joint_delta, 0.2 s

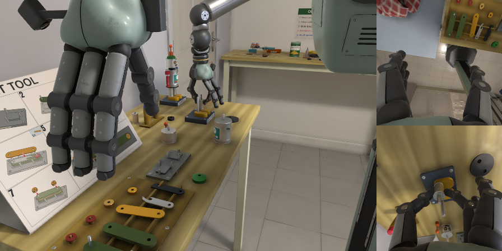R joints 98 58 -120 105 -67 -1 -30, 474 -351 923, -2 1 -100, -96 26 2, 18, tips 0 -19 145, 23 78 145, 0 16 146, -23 78 145. L joints 5 124 -3 129 -69 27 -138, 356 431 1147, 0 0 -100, 0 -100 0, 126, tips 0 76 145, 23 -74 147, 0 -74 147, -23 -74 147. Torso joints 818. Base. Camera 201 685 1269, 28 -88 -39, -96 -30 -1

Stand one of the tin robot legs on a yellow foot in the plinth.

R498499500498502499499485t500510497i500500500m500484494r500500500 L498500502499500500500500 B500500500
